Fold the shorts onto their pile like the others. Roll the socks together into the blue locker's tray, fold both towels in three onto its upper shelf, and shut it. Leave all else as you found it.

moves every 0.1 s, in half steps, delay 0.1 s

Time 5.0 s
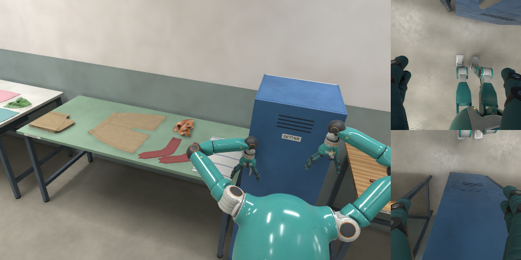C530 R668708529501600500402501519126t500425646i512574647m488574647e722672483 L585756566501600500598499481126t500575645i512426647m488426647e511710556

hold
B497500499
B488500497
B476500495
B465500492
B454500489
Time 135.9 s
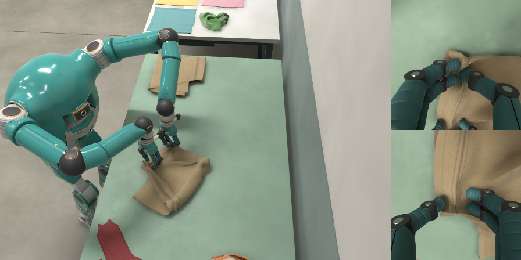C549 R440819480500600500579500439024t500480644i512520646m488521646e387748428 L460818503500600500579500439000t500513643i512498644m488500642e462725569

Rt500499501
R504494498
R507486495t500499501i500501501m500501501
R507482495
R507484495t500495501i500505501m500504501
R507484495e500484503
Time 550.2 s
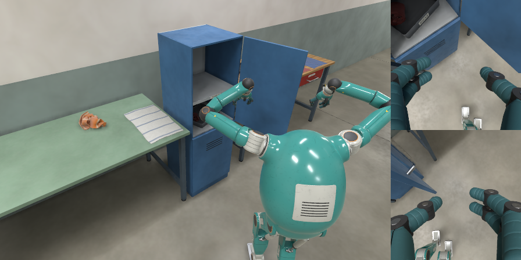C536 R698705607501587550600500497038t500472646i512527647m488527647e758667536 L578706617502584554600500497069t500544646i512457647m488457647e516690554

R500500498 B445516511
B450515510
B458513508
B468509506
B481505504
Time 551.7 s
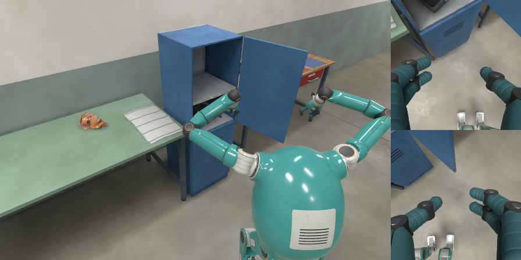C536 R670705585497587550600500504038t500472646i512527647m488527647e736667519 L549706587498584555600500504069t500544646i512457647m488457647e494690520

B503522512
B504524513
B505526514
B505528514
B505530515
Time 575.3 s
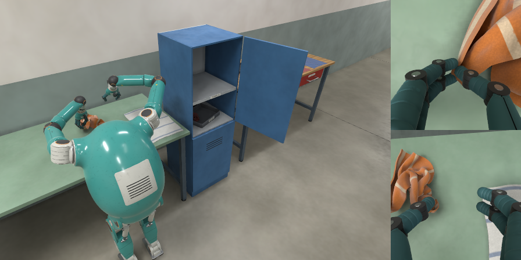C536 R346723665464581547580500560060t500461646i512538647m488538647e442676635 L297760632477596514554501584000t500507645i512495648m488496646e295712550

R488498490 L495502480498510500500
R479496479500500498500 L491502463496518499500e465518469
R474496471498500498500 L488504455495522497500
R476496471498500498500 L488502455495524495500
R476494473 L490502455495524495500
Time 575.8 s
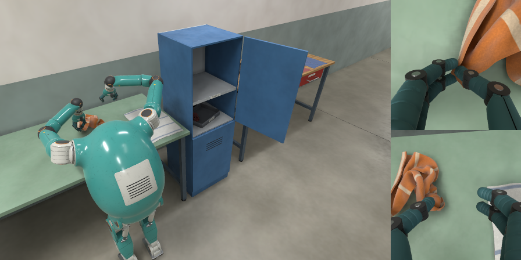C536 R341722660465582546580500560060t500461646i512538647m488538647e437675635 L295760623481597515567502574000t500507645i512495648m488496646e286715542

R476496473 L490504455495524497500
R474496471498500498500 L490502455493524497500
R474496473 L490502455493524495500
R476496473498500498500 L490502455495522495500
R476494473 L489504453495522497500
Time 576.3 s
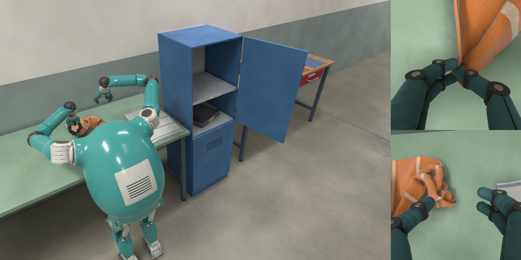C536 R335721652466583545580500560060t500461646i512538647m488538647e429674635 L292761610487598514582502557000t500507645i512495648m488496646e277717531

R478494473 L487502449496520499500
R482498472498500498500 L482504444496516499500
R484498472 L479502440496514499500
R484498472 L481502440496514499500
R484496472498500498500e479490495 L481502440498514498500
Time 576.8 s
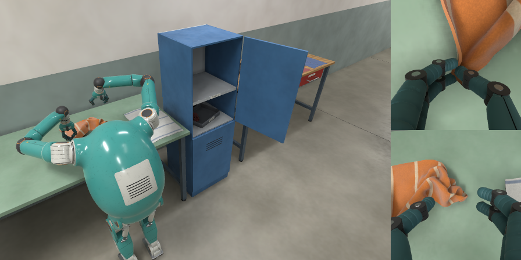C536 R329720644467584544580500560060t500461646i512538647m488538647e422673634 L287762593491599513591503542000t500507645i512495648m488496646e269717517

R484496472e479488493 L482504442498514498500
R484498472 L481502440496514499500
R484500472498500498500 L482504442496514499500
R484498474 L481504440496514499500
R482496474 L481502440498514498500
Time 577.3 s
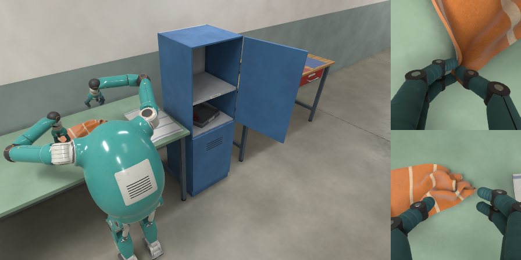C536 R325719637468585542580500560060t500461646i512538647m488538647e416671632 L282762577493599511595503530000t500507645i512495648m488496646e264715501

R482496472498500498500 L481502440498514498500
R484498472 L481502440496514499500
R484498474 L482502442496514499500
R484498472498498498500 L482502442496514499500
R484498472 L481502440498516498500
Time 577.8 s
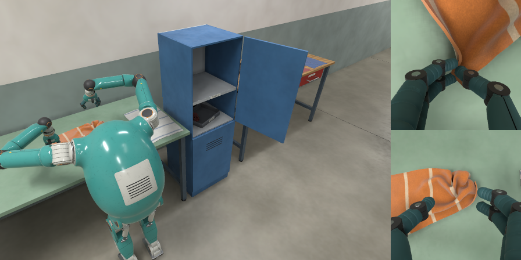C536 R320718629469586541579500561060t500461646i512538647m488538647e410670629 L277763561496599509599503516000t500507645i512495648m488496646e262711484

R482498472498500498500 L481502440498516498500
R482496472 L481504440496514499500
R484496474 L484502446496512499500
R492500485 L491500467498508500500
L496500488
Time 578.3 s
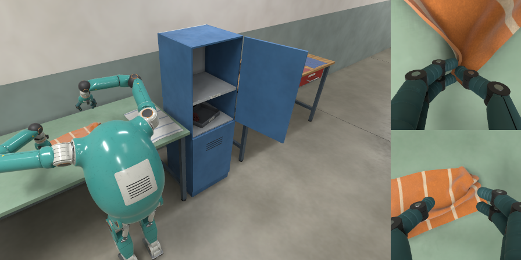C536 R317717623470586540580500561060t500461646i512538647m488538647e404670627 L274764548497600508600502506000t500507645i512495648m488496646e263704469

hold
hold
hold
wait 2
R502500500
hold
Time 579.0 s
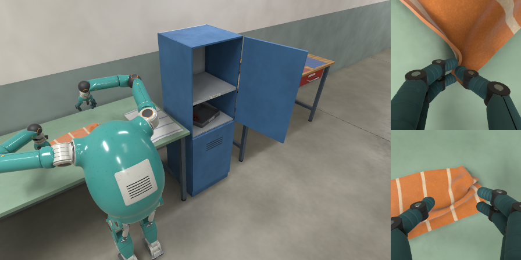C536 R317718623470586540580500561060t500461646i512538647m488538647e404670627 L273764548497600508600503506000t500507645i512495648m488496646e263704469

hold
hold
R509514505490512501500t500508500i500492500m500492500
R518530510482526503500t500503500i500498500m500498500
R520538511480532503500t500513498i500490499m500490499
R520536509482530503500t500505500i500495500m500495500
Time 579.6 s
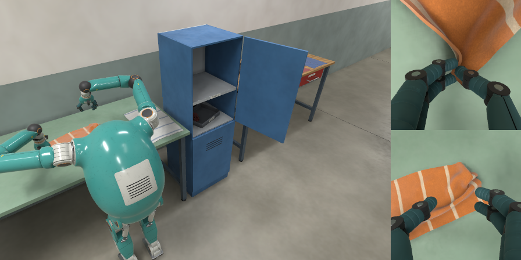C536 R320723625474590536588507547049t500467645i512533646m488533646e406673629 L273764548497600508600503506000t500507645i512495648m488496646e263704469

R522536511480530503500t500505500i500495500m500495500
R522536511480530503500i500499500m500499500
R520536511482530503500t500514497i500490498m500490498e513512508
R520536511480530501500t500501500i500498500m500498500e513514508
R520534511480530503500t500508498i500493499m500493499
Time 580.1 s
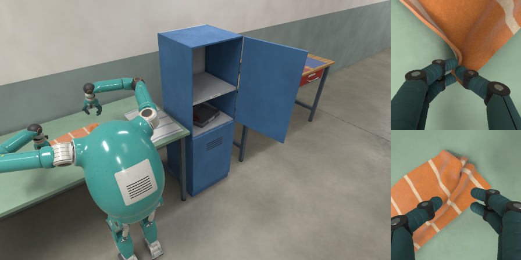C536 R325732627480594527597514522030t500477644i512525646m488525646e409678631 L273764548497600508600502506000t500507645i512495648m488496646e263704469

R522536511482530503500t500494501i500502501m500503501
R520538509484530500500i500502501
R514540510486530500500
R511542508488530498500
R513542508490530497500t500499501
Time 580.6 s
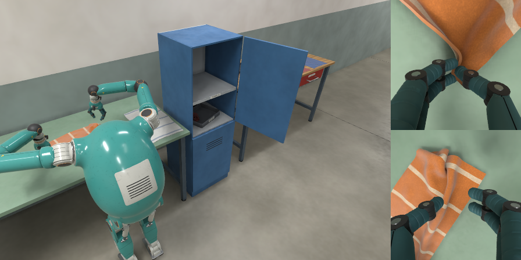C536 R331744630486598516598515488036t500473645i512526647m488526646e412684634 L273764548497600508600503506000t500507645i512495648m488496646e263704469

R513540508490530497500
R514540510488530500500
R513540508488528500500
R513540508488528498500
R513540508490530497500
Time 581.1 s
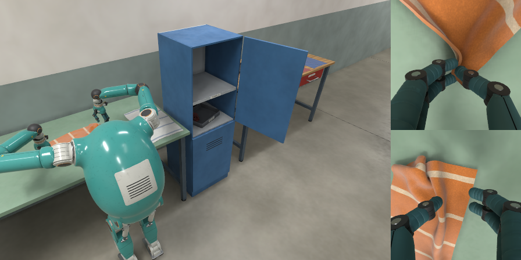C536 R334754632491599509592512463037t500472646i512526647m488526646e414690635 L273764548497600508600503506000t500507645i512495648m488496646e263704469

R511538508490528497500
R507524505494516499500
R502508502498506500500
hold
hold
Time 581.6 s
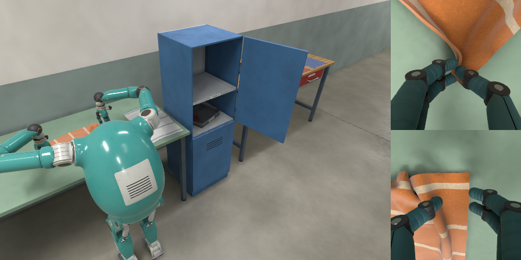C536 R336760633493600504585508447037t500472646i512526647m488526646e414693635 L273764548497600508600503506000t500507645i512495648m488496646e263704469

R502518498500502500500
R503536495500504500500
R505546493500504500500
R503542495500504500500
R503532495
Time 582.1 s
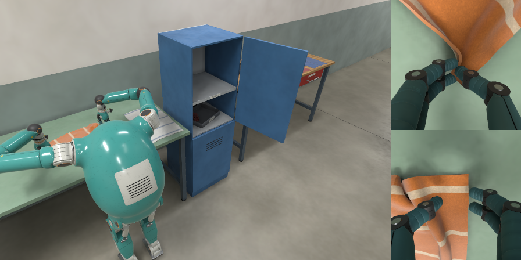C536 R337767632494600504583508445037t500472646i512526647m488527646e414698635 L273764548497600508600503506000t500507645i512495648m488496646e263704469

R502520498
R500514500
R500512500
R500508500
hold
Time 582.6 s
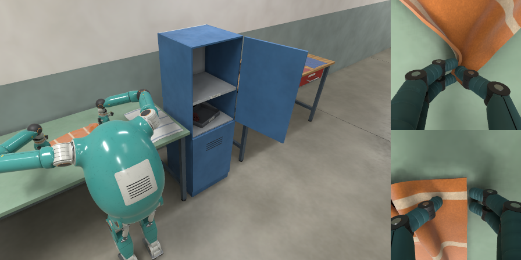C536 R337772631494600504583508444037t500472646i512526646m488526646e414700635 L273764548497600508600503506000t500507645i512495648m488496646e263704469

hold
Ri500501500
R498504502t500506500i500495500m500495500
R498504502500500502500
R496502503t500506500
R495502505502500502500t500506499i500496500m500496500
R495502505503500504500t500506499i500496500m500496500
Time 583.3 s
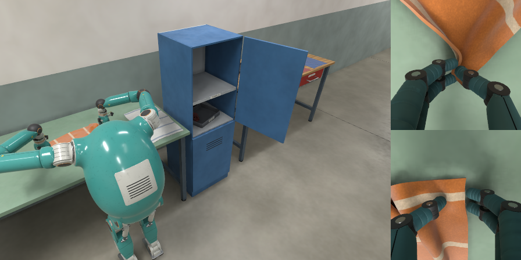C536 R337772632493600505583509445025t500479646i512521646m488522646e414700635 L274764548497600508600503506000t500507645i512495648m488496646e263704469

R495502505t500505500i500496500m500496500
R495502505502500502500t500504500i500496500m500496500
R495502505502500502500t500504500i500496500m500496500
R495502505t500504500i500496500m500496500
R495502505500500502500t500504500i500496500m500496500
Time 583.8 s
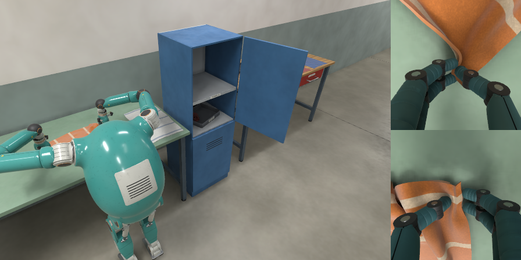C536 R335772633491599506583511445011t500487645i512515646m488516646e414700635 L273764548497600508600503506000t500507645i512495648m488496646e263704469

R494500503t500504500i500496500m500496500
R496500503502500502500t500504500i500496500m500496500
R496500503503500504500t500504500i500496500m500496500
R496500503t500504500i500496500m500496500
Rt500505500i500495500m500495500
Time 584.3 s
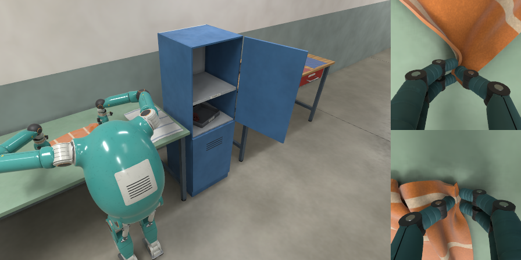C536 R334772634489599507582513445004t500491646i512512647m488512647e414700635 L273764548497600508600503506000t500507645i512495648m488496646e263704469

Rt500505500i500495500m500495500
Rt500506500i500494500m500494500
Rt500501499i500493499m500493499
Ri500492499m500492499
Ri500491498m500492498
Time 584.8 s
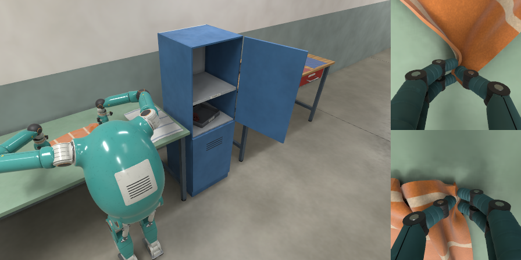C536 R334772634489599507582514445001t500489647i512508648m488507648e414700635 L273764548497600508600503506000t500507645i512495648m488496646e263704469

Rt500504498i500494498
Rt500517492i500489494m500489494
Rt500527485i500481489m500481489
Rt500533479i500476486m500476486
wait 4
R500490500500502500500 L499488504502496500500
R500476500502504500500 L495478511502492502500
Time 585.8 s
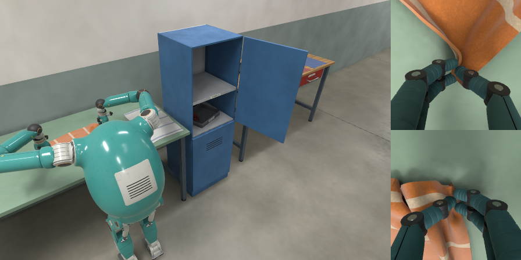C536 R334771634489599507582513444000t500492646i512505647m488505647e414700635 L273763548497600508600502507000t500507645i512495648m488496646e263703469

R500468500502506500500 L496472513500492502500
R502470500 L498474512500492502500
R502470500500504500500 L496474513502490502500
R502468500500504500500 L494470515502490502500
R505454505502506502500e508470501 L493460521504490501500
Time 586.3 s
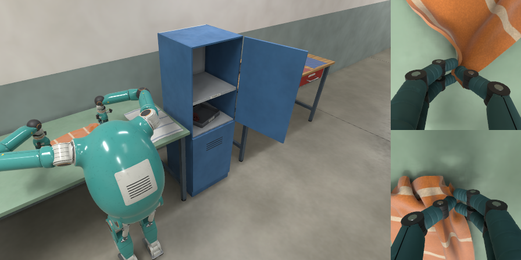C536 R334763634489599509580514441000t500492646i512505647m488505647e415695635 L272755552495599509599504516000t500507645i512495648m488496646e262702473

R508442511503508504500e514462502 L490450530506488501500
R510436513503508504500 L488448532507488503500
R508438513505508503500 L486448532507488503500
R506434515505508505500 L487446534507486503500
R508438515505508505500 L489446534507486503500
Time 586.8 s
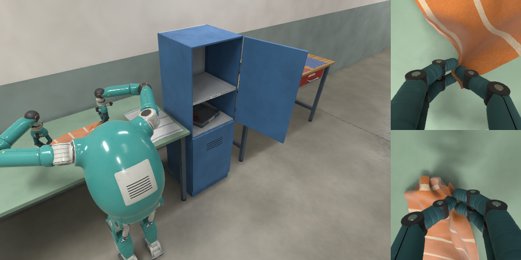C536 R336748637486598513575519436000t500492646i512504646m488505647e419686636 L269742560491599514596505526000t500507645i512495647m488495646e261700480

R510436515505508503500 L487444534507488505500
R510436513505508503500 L486446532507488505500
R508438515505508505500 L486446532507488503500
R508438513505508505500 L489446534508488503500e503474532
R504440514505508503500 L486446530508488503500e503464524
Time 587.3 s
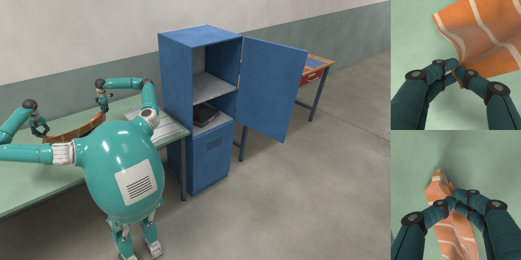C536 R338729642483597519568526431000t500493646i512504646m488505647e423678635 L265726570486597519592505539000t500507645i512495647m488495646e261695489

R498444514505506503500 L484448529508490503500
R496450513505506505500 L484452527508492503500
R494446513505506505500 L484450527508492503500e503476524
R496446515505504505500 L484450527508490503500e505466518
R496446513505504505500 L484448527508490503500e507466519
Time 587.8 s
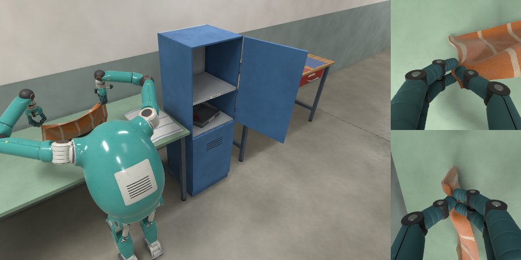C536 R337716645480595524563531429000t500493646i512504646m488505647e423673633 L261713577482595524589504546000t500507645i512495647m488495646e262688495

R496444513507506505500 L484446527508492503500
R494450513505506505500 L484452529508492503500
R494452515505506505500 L482452529508492503500
R496446515505506505500 L484448529508492503500e510470525
R498446514505504505500 L484448527508490503500e511464521
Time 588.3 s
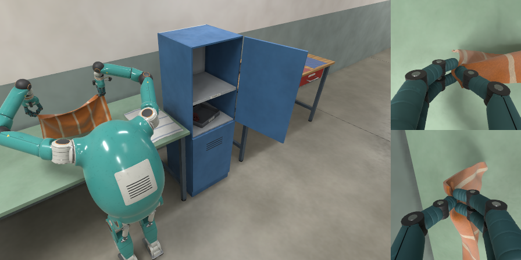C536 R336701649477593529558537428000t500493646i512504646m488505647e421666631 L256699585478593530584503554000t500507645i512495647m488495646e264681502

R498450512505504503500 L485452524508492503500e511468521
R497466507505504503500 L492468515504496501500
hold
hold
hold
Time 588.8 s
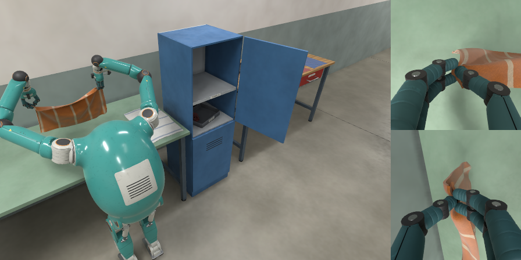C536 R335692652475591533555541427000t500493645i512504646m488505647e420664630 L254691589476591532582501558000t500507645i512495647m488495646e266676505

hold
hold
hold
hold
hold
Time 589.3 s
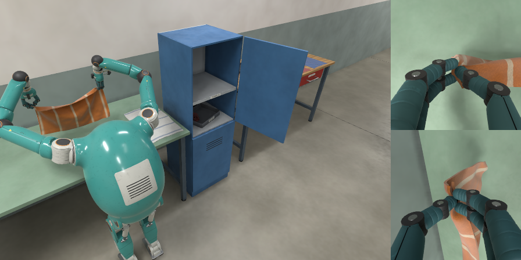C536 R335692651475591533555541427000t500493645i512504646m488505647e420664630 L254691589475591533582501558000t500507645i512495647m488495646e266676505

hold
hold
hold
hold
hold
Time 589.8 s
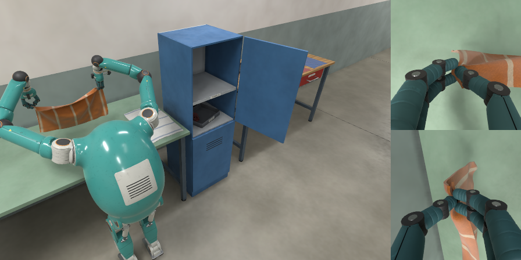C536 R335692651475591533555541427000t500493645i512504646m488505647e420664630 L254691589475591533582501558000t500507645i512495647m488495646e266676505

hold
B499500500
B495500500
B486501500
B474503500
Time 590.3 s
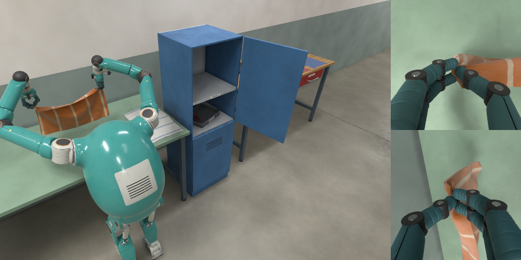C536 R336693651475591532555541427000t500493645i512504646m488505647e422664628 L254691588476591532582501558000t500507645i512495647m488495646e267676503

R503496493500500500500 B462504500
B452505501
R503496495 B444506501
Rt500530481 B439506500
B437507500
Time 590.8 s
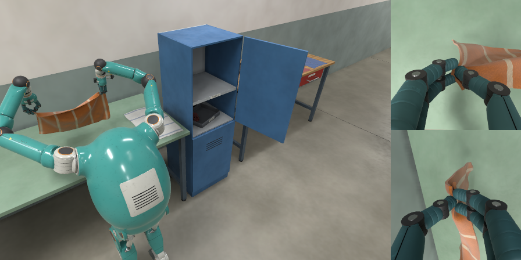C536 R350693627475591532555540427000t500493646i512504646m488505647e435664605 L269691564476591532582501558000t500507645i512495647m488495646e281676480

B437507501
B439506501
B446505500
B454505500
B463504500
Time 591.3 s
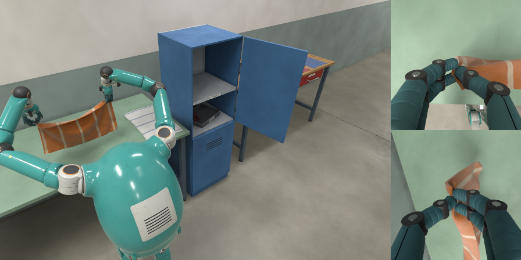C536 R366692601475591532555541427000t500493646i512504646m488505647e451664578 L284691538475591533582501558000t500507645i512495647m488495646e297676453

B474503500
B486501500
hold
hold
hold
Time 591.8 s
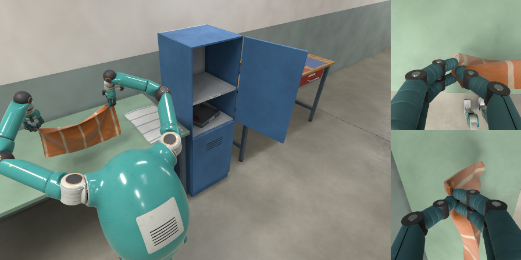C536 R370692593475591532555541427000t500493646i512504646m488505647e455664572 L289691530475591533582501558000t500507645i512495647m488495646e301676447

hold
hold
hold
hold
hold
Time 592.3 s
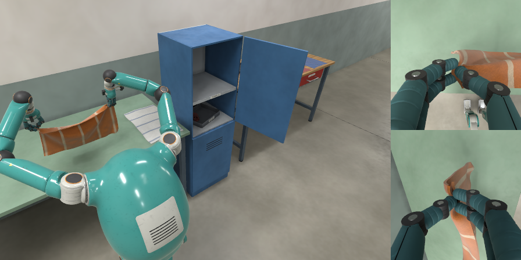C536 R370692593475591532555541427000t500493646i512504646m488505647e455664572 L289691530475591533582501558000t500507645i512495647m488495646e301676447

hold
hold
hold
hold
hold
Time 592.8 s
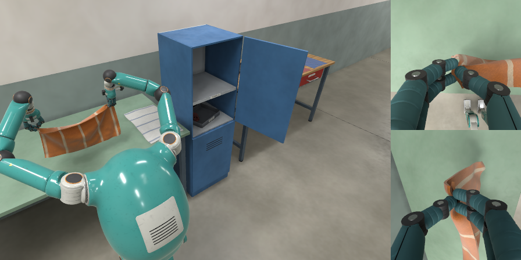C536 R370693593475591532555541427000t500493646i512504646m488505647e455664572 L289691530475591532582501558000t500507645i512495647m488495646e301676447

hold
hold
hold
hold
hold
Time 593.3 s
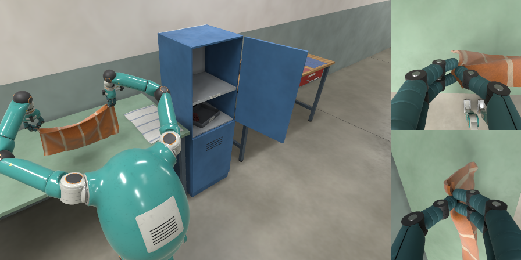C536 R370693593475591532555541427000t500493646i512504646m488505647e455664572 L289691530475591532582501558000t500507645i512495647m488495646e301676447

hold
hold
hold
hold
hold
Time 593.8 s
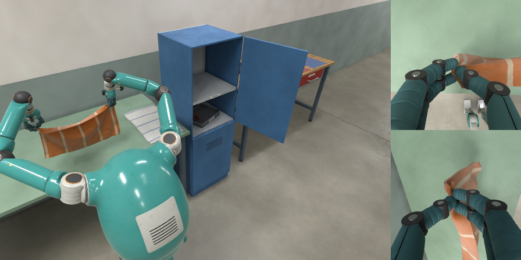C536 R370693593475591532555541427000t500493646i512504646m488505647e455664572 L289691530475591532582501558000t500507645i512495647m488495646e301676447

hold
hold
hold
hold
hold
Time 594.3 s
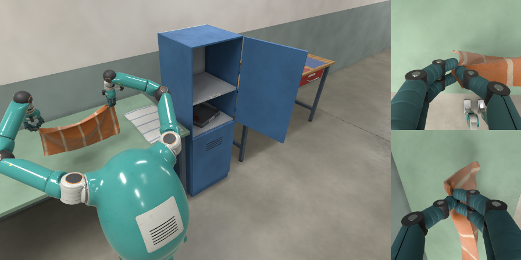C536 R370693593475591532555541427000t500493646i512504646m488505647e455664572 L289691530475591532582501558000t500507645i512495647m488495646e301676447

hold
hold
hold
hold
hold
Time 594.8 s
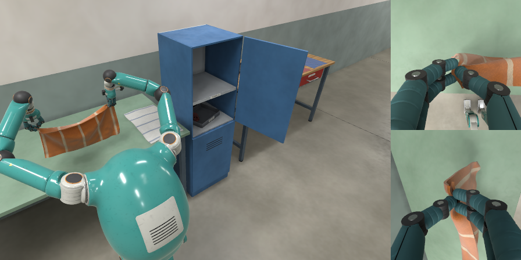C536 R370693593475591532555541427000t500493646i512504646m488505647e455664572 L289691530475591532582501558000t500507645i512495647m488495646e301676447

hold
hold
hold
hold
hold
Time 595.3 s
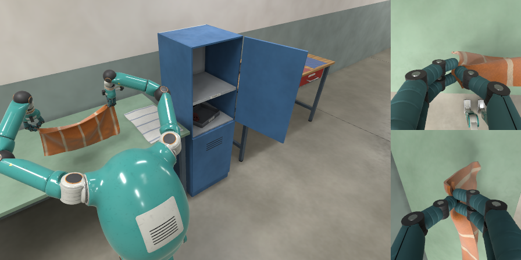C536 R370693593475591532555541427000t500493646i512504646m488505647e455664572 L289691530475591532582501558000t500507645i512495647m488495646e301676447

hold
hold
hold
hold
hold
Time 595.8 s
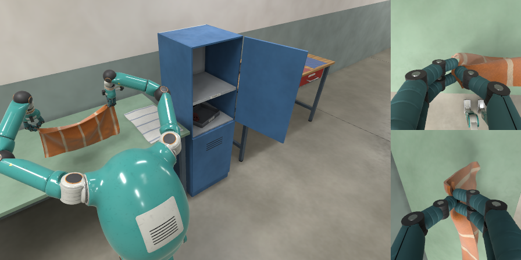C536 R370693593475591532555541427000t500493646i512504646m488505647e455664572 L289691530475591532582501558000t500507645i512495647m488495646e301676447

hold
hold
hold
hold
hold
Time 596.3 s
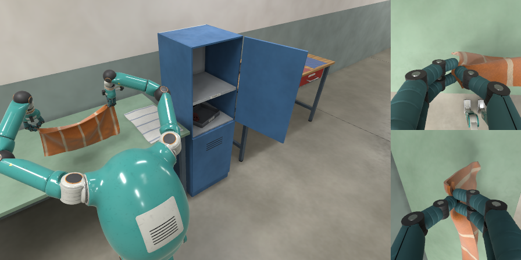C536 R370693593475591532555541427000t500493646i512504646m488505647e455664572 L289691530475591532582501558000t500507645i512495647m488495646e301676447

hold
hold
hold
hold
hold
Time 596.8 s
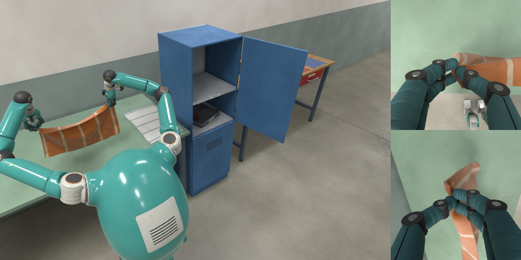C536 R370693593475591532555541427000t500493646i512504646m488505647e455664572 L289691530475591532582501558000t500507645i512495647m488495646e301676447

hold
hold
hold
hold
hold
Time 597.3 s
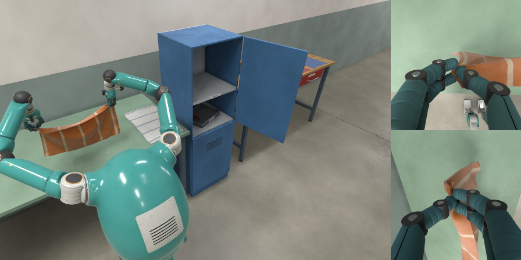C536 R370693593475591532555541427000t500493646i512504646m488505647e455664572 L289691530475591532582501558000t500507645i512495647m488495646e301676447

hold
hold
hold
hold
hold
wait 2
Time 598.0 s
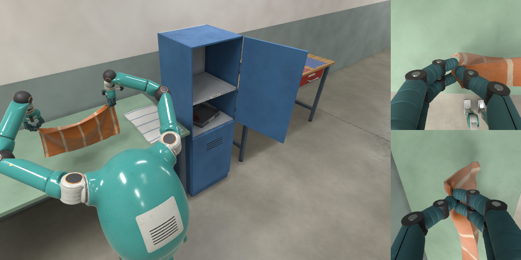C536 R370693593475591532555541427000t500493646i512504646m488505647e455664572 L289691530475591532582501558000t500507645i512495647m488495646e301676447

hold
hold
hold
hold
R485504520 L485506520
